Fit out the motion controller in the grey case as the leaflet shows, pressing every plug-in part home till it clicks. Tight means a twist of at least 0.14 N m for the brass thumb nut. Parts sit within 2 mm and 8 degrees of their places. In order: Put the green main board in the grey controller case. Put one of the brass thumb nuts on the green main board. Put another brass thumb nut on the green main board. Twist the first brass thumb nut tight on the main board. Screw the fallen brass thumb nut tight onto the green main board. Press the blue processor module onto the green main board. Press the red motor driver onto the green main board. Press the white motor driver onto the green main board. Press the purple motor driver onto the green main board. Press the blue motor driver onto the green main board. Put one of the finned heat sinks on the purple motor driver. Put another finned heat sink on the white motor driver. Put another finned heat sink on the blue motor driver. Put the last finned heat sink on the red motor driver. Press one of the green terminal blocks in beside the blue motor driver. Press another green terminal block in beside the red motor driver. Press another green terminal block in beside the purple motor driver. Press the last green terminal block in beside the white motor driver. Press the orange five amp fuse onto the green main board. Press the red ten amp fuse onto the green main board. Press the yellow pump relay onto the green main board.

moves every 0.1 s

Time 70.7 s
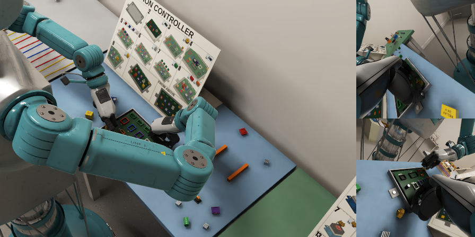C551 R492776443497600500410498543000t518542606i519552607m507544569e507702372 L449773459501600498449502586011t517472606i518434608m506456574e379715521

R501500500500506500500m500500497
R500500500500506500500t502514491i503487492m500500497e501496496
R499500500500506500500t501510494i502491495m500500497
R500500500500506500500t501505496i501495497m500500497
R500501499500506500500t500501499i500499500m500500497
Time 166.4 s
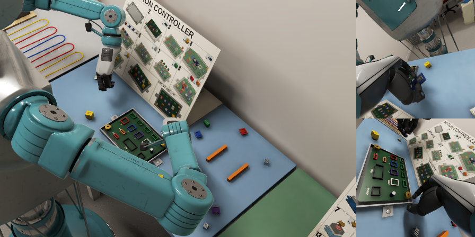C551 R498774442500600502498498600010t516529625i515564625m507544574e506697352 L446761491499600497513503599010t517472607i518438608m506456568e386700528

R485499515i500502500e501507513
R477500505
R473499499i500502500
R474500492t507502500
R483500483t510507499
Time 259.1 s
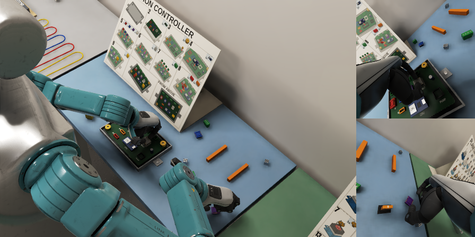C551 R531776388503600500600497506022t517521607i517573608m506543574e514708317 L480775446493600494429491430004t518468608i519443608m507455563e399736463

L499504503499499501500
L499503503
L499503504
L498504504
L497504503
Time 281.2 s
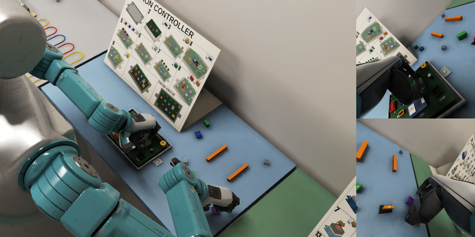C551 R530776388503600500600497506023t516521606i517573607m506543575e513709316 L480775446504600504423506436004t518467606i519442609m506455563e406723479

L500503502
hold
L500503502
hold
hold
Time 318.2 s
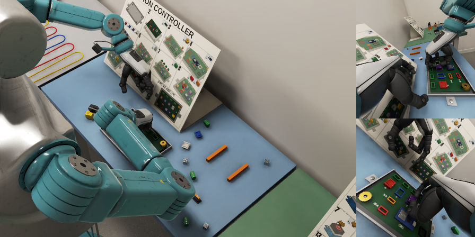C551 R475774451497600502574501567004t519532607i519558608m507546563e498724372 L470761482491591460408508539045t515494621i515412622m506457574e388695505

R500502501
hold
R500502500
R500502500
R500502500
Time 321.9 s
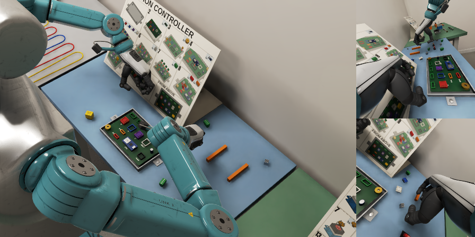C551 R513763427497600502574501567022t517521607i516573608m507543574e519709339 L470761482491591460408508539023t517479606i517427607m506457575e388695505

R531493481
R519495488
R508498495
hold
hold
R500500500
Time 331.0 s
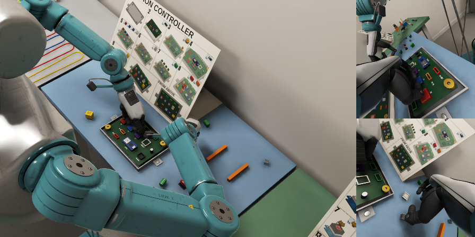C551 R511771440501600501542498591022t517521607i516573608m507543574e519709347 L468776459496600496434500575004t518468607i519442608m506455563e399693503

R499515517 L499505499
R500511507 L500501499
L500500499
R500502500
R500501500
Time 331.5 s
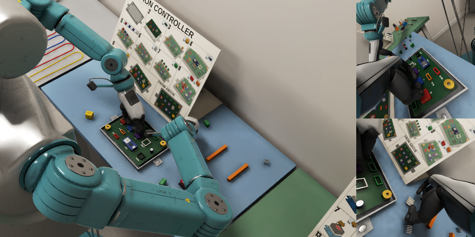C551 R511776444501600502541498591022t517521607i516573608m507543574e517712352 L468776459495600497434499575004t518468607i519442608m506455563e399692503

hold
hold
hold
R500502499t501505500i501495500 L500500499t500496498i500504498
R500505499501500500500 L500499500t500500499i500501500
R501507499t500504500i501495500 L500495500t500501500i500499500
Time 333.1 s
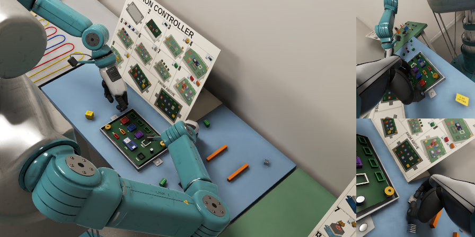C551 R511779444501600503541497591004t518531607i519557609m507543574e516713351 L455761469495600497434499575011t518471606i518435608m506456574e383682509

R500500500t500505497i501495496m500500497
R499493500t500507497i501493496
R497485499500502500500m500500497
R488479497500510500500t500506496m500500497e501499501
R477478493500519500500m500500497
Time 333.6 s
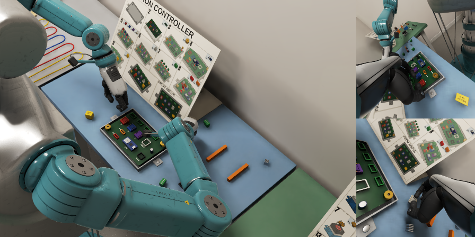C551 R509774443501600503546497589004t518532607i518558608m507543570e516713351 L455761469494600497434499575011t518471606i518435608m506456574e383682509

R461485488500526500500m500500497
R449493487500529500500
R445497495500521500500m500500497e469526526
R450499506499511500500e472518530
R466500513m500500497e479510527
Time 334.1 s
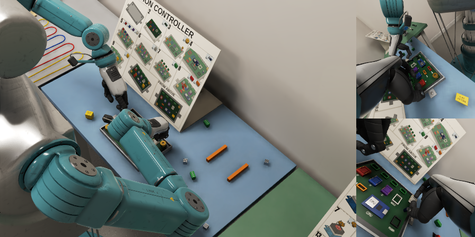C551 R485770441502600503575497566004t518532607i518558608m507543565e504724360 L455761469494600497434499575011t518471606i518435608m506456574e383682509

R481502514e487506520
R492503509e494502510
R497504503m500501499
R500503500
hold
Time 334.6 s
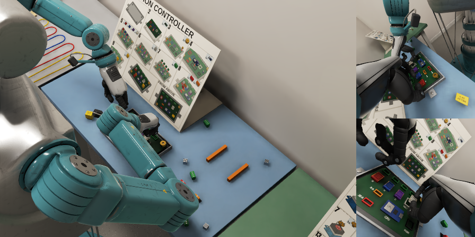C551 R480771445502600502576497565004t518532607i518558608m507544563e500726365 L455761469494600497434499575011t518471606i518435608m506456574e383682509

R500501500
R500501500
hold
hold
R501503500500498503500
R501507501499495506500
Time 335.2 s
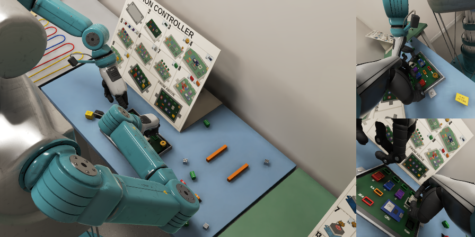C551 R480772444499600501574500567004t518532607i518558608m507544563e500726365 L455761469494600497434499575011t518471606i518435608m506456574e383682509

R501507501499496506500
R501505501499498503500
R501504500
hold
R500502500500500501500
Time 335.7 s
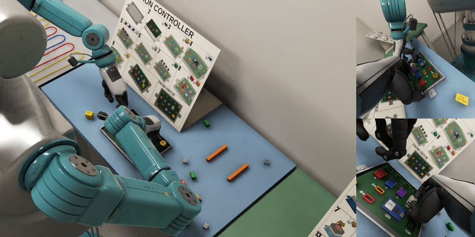C551 R481774445495600500572503569004t518532607i518558608m507544563e501725363 L455761469494600497434499575011t518471606i518435608m506456574e383682509

R500502500
R500502500
R500502500
hold
R500501500
hold
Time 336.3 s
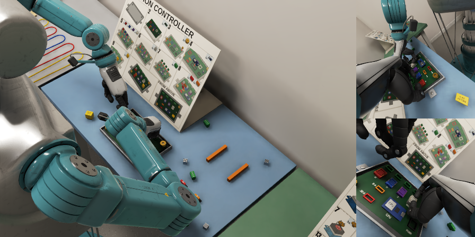C551 R481775445494600500572504569004t518532607i518558608m507544563e501725363 L455761469494600497434499575011t518471606i518435608m506456574e383682509

hold
hold
R500502499
R500504499
R500507499
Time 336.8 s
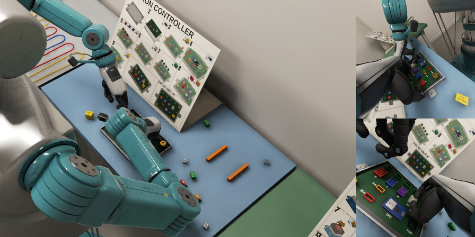C551 R481776445495600500572504569004t518532607i518558608m507544563e501726363 L455761469494600497434499575011t518471606i518435608m506456574e383682509

R500511498
R499512498
R499512498
hold
R500510498
R500505499
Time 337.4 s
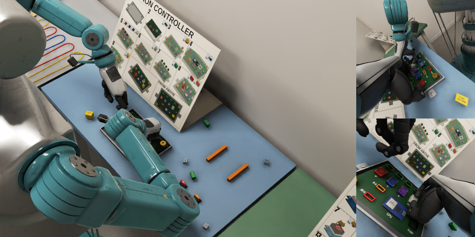C551 R480777445495600501572503569004t518532606i518559607m507544563e501726362 L455761469494600497434499575011t518471606i518435608m506456574e383682509

R501501500
R501500500
hold
R500501500
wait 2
Lt499501501i499499502
Lt500507509i498491511
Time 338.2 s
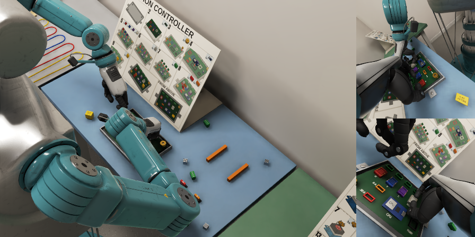C551 R481776445495600500572504569004t518532607i518558608m507544563e501726363 L455761469494600497434499575011t518471607i518434608m506456574e383682509

Lt501521517i497476517
Lt500530516i498468513
Lt499530508i500475505
Lt497521500i501487500
Li501494499
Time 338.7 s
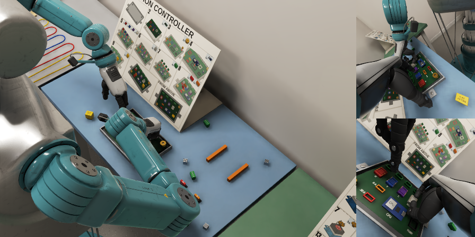C551 R481776445495600500572504569004t518532607i518558608m507544563e501726363 L455761469494600497434499575063t517505625i515399625m506456574e383682509

Li500497499
hold
Rt500504498i501495498 Lt499496501i499505501
R500500500t500501500i500499500 Lt500490501i500511501
R500498500t500499500i500501500 Lt500488501i500512501
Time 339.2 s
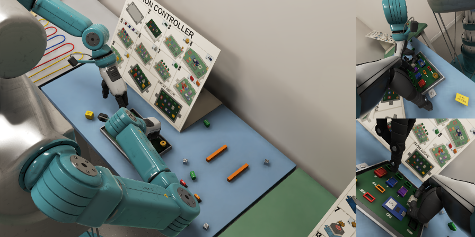C551 R481776445495600500572504569004t518532607i518558608m507544563e501726363 L455761469494600497434499575063t515507624i515402625m506456574e383682509

R500494500t500498500i500502500 Lt500488500i500512500
R501490496500497500500t500497500i500503500 L502500497t500489500i500512500
R504489487500491499500t499496500i499506500m500499504e516491487 L505501492t500489500i500512500
R507490475501482499500t499498500m500499507e525485471 L511502483500499500500t500488500i500512500
R510491460501472499500t499499499i499504500m500499508e533476451 L520503470500499499500t500489500i500512500e528499496
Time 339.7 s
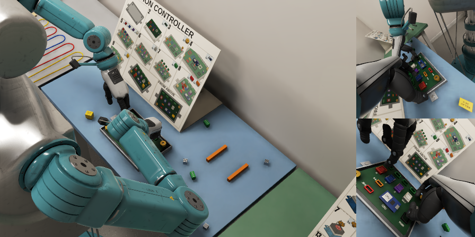C551 R482772439496600500562503578011t517528607i518564608m507543567e507723357 L458762466494600497434499575035t515489625i515421625m506456574e386683509

R513491447501464499500m499500506e536465436 L527503458500499499500t500490500i500505500
R514491439500458499500m499501504e533453428 L532504450501498498500t500491500i500505500
R514491438501457499500e525445429 L534505447t500500499i500504499
R514491440501458499500m500500502 L533505449500498498500t500501500i500501500
R513492443501461500500 L531505452500498498500t499500500i500501500
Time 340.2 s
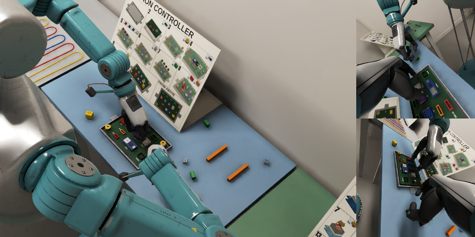C551 R489767409499600499496501600012t517528606i517566608m506544573e521699323 L474764441497600498432499573022t515480624i515430625m506456574e410684501

R511492453501467501500 L526503459500498498500t500493499i500505499m500500499
R510493461501473501500e501461476 L522503466t500498500i500501500m500500501
R510495465501476500500e499468481 L520503471500499499500t500498500i500502500m500500501
R510495466501476500500e495477481 L521503470500499498500t500501501i500498501
R510495465500475500500 L523503465500498498500t500497500i500503500m500500499
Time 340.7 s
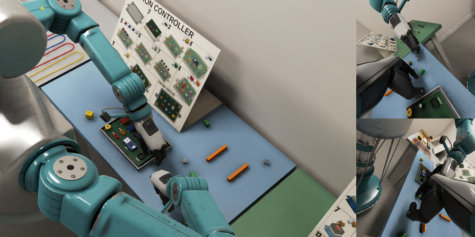C551 R493764390500600501452499588012t517528606i517566608m506543574e521680308 L485766424498600498430501572018t515477624i515431625m506456575e425690489

R509495463500474501500 L525504461t500499500i500499500m500500499
R508495467501477501500 L528504457500498498500
R506496476501482501500 L531504452t500501500e523522455
R504498486500489501500 L529506455501499498500m500500501e515530454
R502500494 L523510465501499498500e507531459
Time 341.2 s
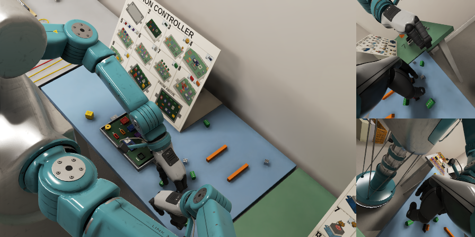C551 R497761374498600503422496562012t517528606i517566608m506543574e516676300 L501768399501600498429502570018t515476624i515430625m506456574e436700469

L515512479e501525471
R500500500 L507510490500499499500e498517483
L502508497e496512492
Le496509497
L500502500
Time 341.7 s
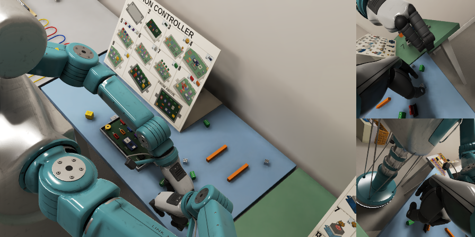C551 R497761373498600502421497562012t517528606i517566608m506543574e516677300 L505772393502600498428502569018t515476624i515430625m506457575e436709460

Le496506498
hold
hold
hold
hold
Rt501500502i500501503
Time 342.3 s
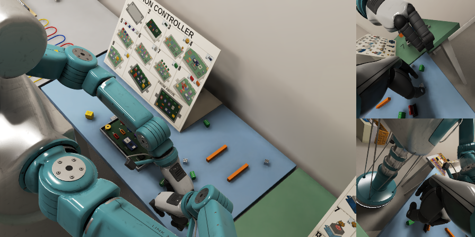C551 R497761373497600502421497562012t517528606i517566608m506543574e516676300 L505773393502600498428503569018t515476624i515430625m506457575e435710459

Rt501493510i498510511
Rt500478517i497525516
Rt499468515i498533512
Rt498469506i500526503
Ri501513498
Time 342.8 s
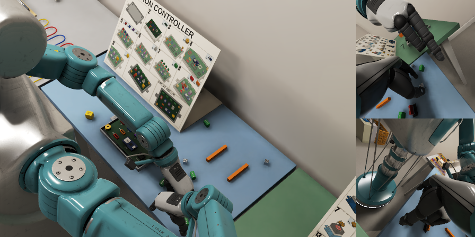C551 R497761373497600502421497562064t516493624i515602625m506543574e516676300 L505773393502600498428503569018t515476624i515430625m506457575e435710459

Rt498491498
hold
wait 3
Rt500505501i500499500 L500503501t500499500e498505499
Rt500511501i500494500 L500505502500501500500t500495500i500504500e496508498
Rt500516501i500490500 L499507503e495508497
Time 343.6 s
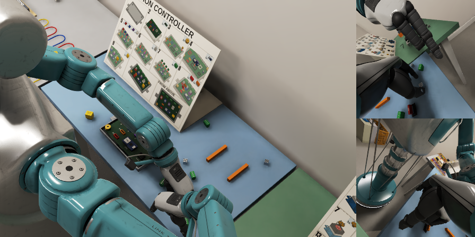C551 R497761373497600502421497562062t515493624i515598626m506543574e516677300 L505774394502600498428503569016t515475624i515431625m506457575e434712459

Rt500514500 L499507503500501500500t500495500i500504500e495507497
Rt500512500i500491499 L499507502t500496500i500505500
Rt500513500i500489500 L500505501t500496500
Rt500513500i500488500 Lt500496500i500505500
Rt500511500i500488500 L500501499t500496500i500505500
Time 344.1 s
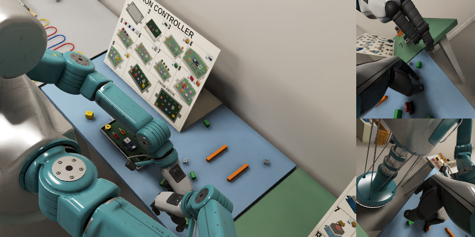C551 R497761373497600502421497562035t515513624i515583625m506543574e516677300 L504777395502600498429503570007t515468624i516437625m506457575e433714458

Rt500509500i500489500 Lt500496500i500505500
Rt500501500i500496500m500500499 Lt500496500i501505500
Rt500498500i500498500m500501500 Lt500499500i500501500
Rt500502500i500498500 Lt500495498i501506498m500500499
Ri500495499 Lt501490496i502510496m500500497
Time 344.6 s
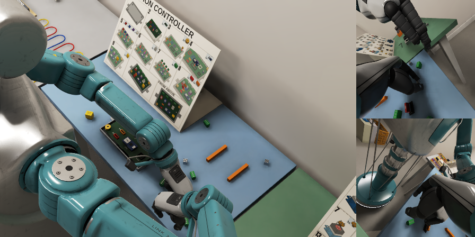C551 R497761373497600502421497562023t515520624i515572626m506544574e516677300 L504777395502600498429503570001t515465625i516441626m506456574e433714457

R501500500t500502500i500498500 L500499500t501487495i502513495
R508502501t500502500i500498500 L500493501m500500497
R519505503t501507499i501493499m500500498 L499486502500499500500t501487496m500500497
R535511505t500501500i499500500m500499500 L496481509500493500500m500500497
R548515507i500502500m500500501 L490480518500486500500m500500497
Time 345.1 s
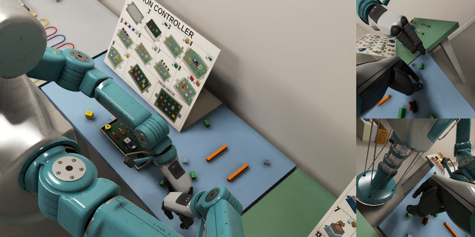C551 R505764374497600502421496562013t515526624i516566625m506544573e518677303 L503772396502600498426503567000t515464624i516443625m506456570e432713461

R549518507m500500501 L483485533500476500500
R541518506500500499500i500502500 L476492544500468500500m500500497
R525516503 L472497551500462500500
R512512501 L470500554500459500500m500500497
R504508500 L469501556500458501500
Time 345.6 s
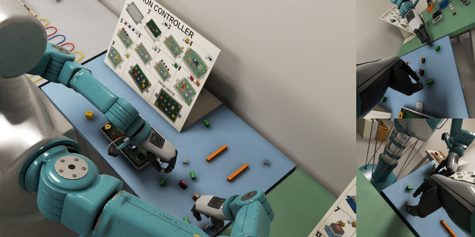C551 R522772377497600502421496562018t515524624i516570625m506544574e522682312 L493767416503600499403503523000t515464624i516443625m507456566e413722474

Re502498504 L469501557500457501500m500500497e462515511
L469501556501458501500e467511508
R500500501 L471501554501460501500e471509504
R499501500 L475502545501466501500e478507501
L481502534501474501500
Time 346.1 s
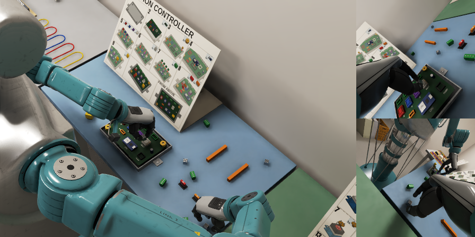C551 R523773377498600502421497562018t515524624i515570625m506544574e523682313 L477767446503600501415503447000t515464624i516443625m507456563e396727478

L489502520501484501500
L494502510501492501500
L498502503
L500503501
hold
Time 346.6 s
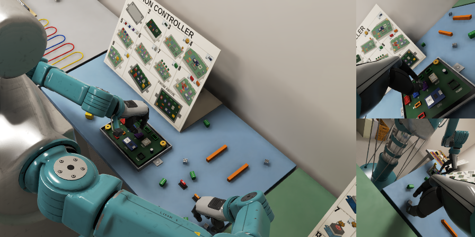C551 R523773377498600502421497562018t515524624i515570625m506544574e523682313 L473768452502600502424503435000t515464624i516443625m507456563e394728478

L500502499
hold
L500501500
hold
hold
hold
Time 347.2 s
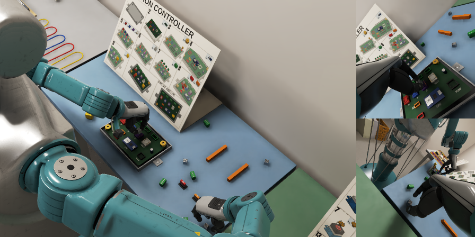C551 R523773377498600502421497562018t515524624i515570625m506544574e523682313 L474768452502600502424503435000t515464624i516443625m507456563e394729478

L499502501498498499500
L498504501496497499500
L498504501496498499500
L500503501498499499500
L501502500
